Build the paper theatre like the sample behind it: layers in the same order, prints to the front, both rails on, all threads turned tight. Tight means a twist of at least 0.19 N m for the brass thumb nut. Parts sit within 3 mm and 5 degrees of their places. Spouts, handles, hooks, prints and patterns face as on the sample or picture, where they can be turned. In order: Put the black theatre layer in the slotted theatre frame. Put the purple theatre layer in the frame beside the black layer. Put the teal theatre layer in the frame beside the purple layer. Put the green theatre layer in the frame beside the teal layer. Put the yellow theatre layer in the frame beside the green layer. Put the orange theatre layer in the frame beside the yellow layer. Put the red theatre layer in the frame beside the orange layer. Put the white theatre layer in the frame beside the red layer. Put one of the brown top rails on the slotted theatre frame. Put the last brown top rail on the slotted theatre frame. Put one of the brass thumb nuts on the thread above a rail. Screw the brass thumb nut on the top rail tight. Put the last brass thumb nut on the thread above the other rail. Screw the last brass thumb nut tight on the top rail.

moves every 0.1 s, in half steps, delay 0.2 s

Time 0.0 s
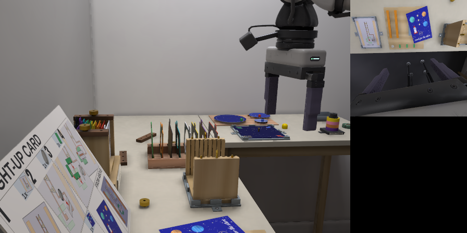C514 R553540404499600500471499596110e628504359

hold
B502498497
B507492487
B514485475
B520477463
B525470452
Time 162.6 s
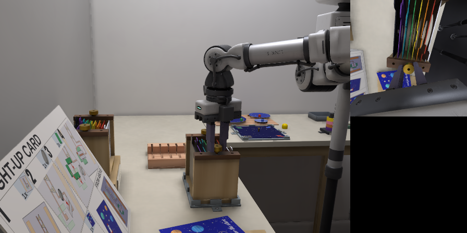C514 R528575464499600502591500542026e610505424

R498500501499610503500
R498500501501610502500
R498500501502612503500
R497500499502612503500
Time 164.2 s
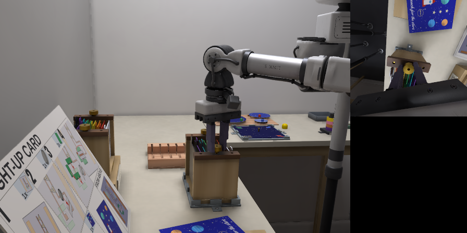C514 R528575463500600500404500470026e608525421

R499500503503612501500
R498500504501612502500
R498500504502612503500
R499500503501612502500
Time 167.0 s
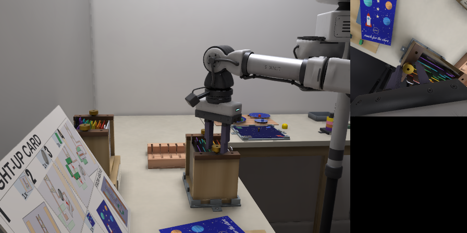C514 R528575464499600502413498549035e609523421

R500500500499388498500
R500500500499388498500
R500500500500390500500
R500500500500390500500
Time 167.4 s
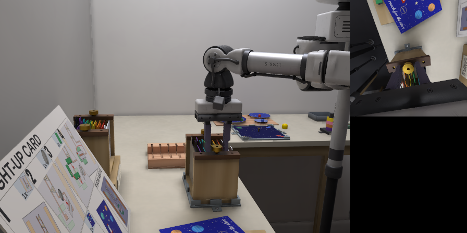C514 R528575464500600501405500468035e609518422

R500500500501388497500
R500500500501388497500
R500500500499388498500e505478504
R500500500499388498500
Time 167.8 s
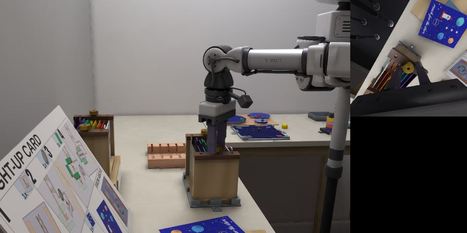C514 R528575464500600502460501409035e609513423

R500500500499388498500
R500500500499388498500
R502500499499388498500e503476505
R500500500499388498500
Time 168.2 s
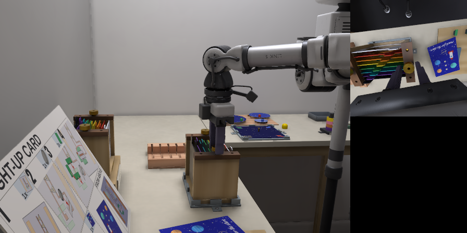C514 R528576464500600501541501409035e609507424

R500500500500390500500
R500500500499390498500e502490503
R500500500499388498500e503504498
R500500500499388498500
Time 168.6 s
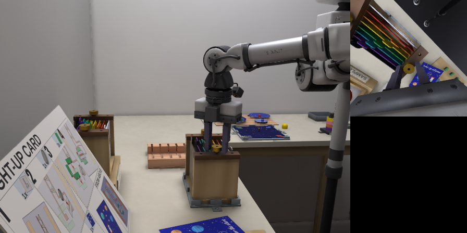C514 R528575464499600501595501469035e610503425

R500500500499392498500e500476507
R500500500499408498500
R500500500500428500500
R500500500500460500500
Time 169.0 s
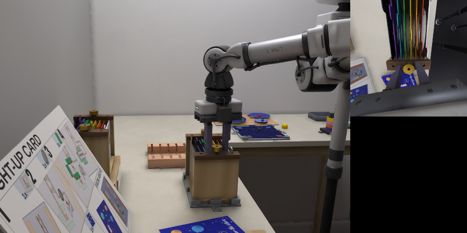C514 R528575464499600501590500544035e610499426

R500500500500486500500
hold
hold
R500500500500502500465
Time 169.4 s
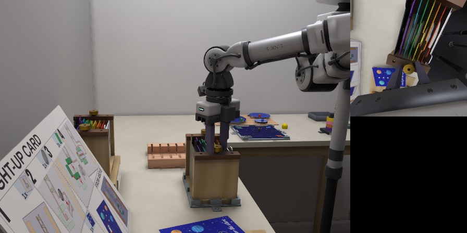C514 R528576464499600501580500560035e610497427

hold
hold
hold
hold
hold
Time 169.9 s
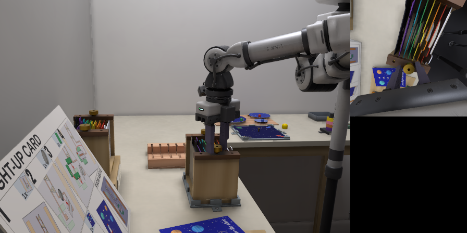C514 R528576464499600501581500559027e610497427

R500500500502504499500
R500500500500526500500
R500500500500554500500
R500500500500582500500
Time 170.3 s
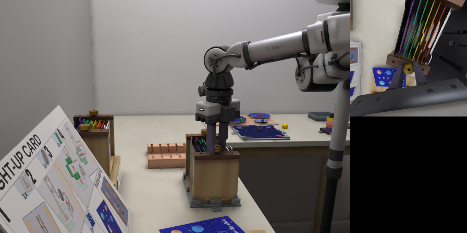C514 R528576464499600501583500556026e610498427

R500500500501602502500
R498500501501610502500
R498500501501612502500e500538488
R498500501502612503500
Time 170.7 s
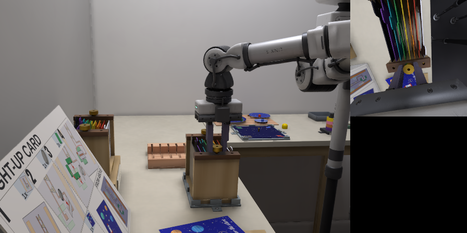C514 R528576464500600501600500495026e610504425

R498500501502612503500
R498500501502612503500
R498500501502612503500
R497500502502612503500
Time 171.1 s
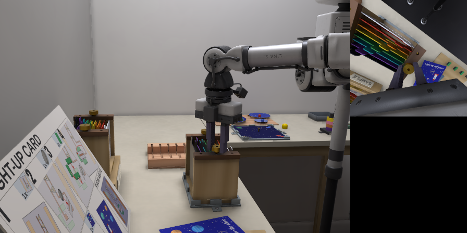C514 R528576464500600501564500423026e609511423

R497500502504612502500
R497500502504612502500
R498500501504612502500
R498500501504612502500
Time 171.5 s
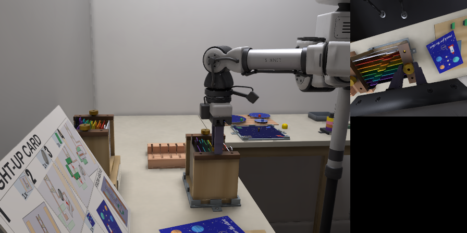C514 R528576464500600500486500401026e609516422

R499500503504612502500
R499500503504612502500
R498500504503612501500
R498500504503612501500
